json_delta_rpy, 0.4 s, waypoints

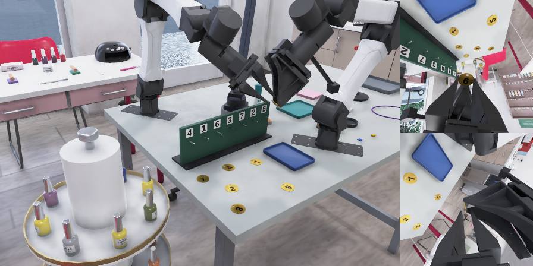R 248 145 192, 4 84 -55, -45 50 73, 18. L 239 172 182, 46 -51 -73, 86 45 23, 31. Camera 997 268 474, -83 -33 -46, -38 93 1

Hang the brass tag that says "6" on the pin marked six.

{"right": {"position": {"x": -2.1, "y": 3.1, "z": -5.6}, "rotation": {"roll": 0.1, "pitch": 0.0, "yaw": 0.0}, "grip": 0.17}, "left": {"position": {"x": -0.1, "y": -0.1, "z": 0.0}, "grip": 0.38}}
